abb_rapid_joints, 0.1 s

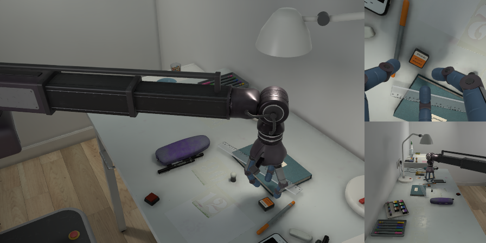R joints 39 208 208 0 -90 -129, 711 -544 78, 0 0 -100, 0 100 0, 43, tips 0 -49 147, 17 10 147, -17 10 147. Torso joints 584. Camera 216 -1090 784, 35 74 -57, 89 -46 -5
MoveAbsJ [39.4,208.2,208.2,0.0,-90.0,-129.4], vmax, fine, tool0;
g_MoveTo 42.5;
Set_thumb [0.0,-48.7,146.6];
Set_index [17.1,9.6,146.8];
Set_middle [-17.1,9.6,146.8];
Set_torso [583.7];

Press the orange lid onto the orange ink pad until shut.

MoveAbsJ [39.3,206.9,206.9,0.0,-90.0,-129.2], vmax, fine, tool0;
g_MoveTo 42.3;
Set_thumb [0.0,-48.7,146.9];
Set_index [16.8,9.3,146.7];
Set_middle [-16.8,9.3,146.7];
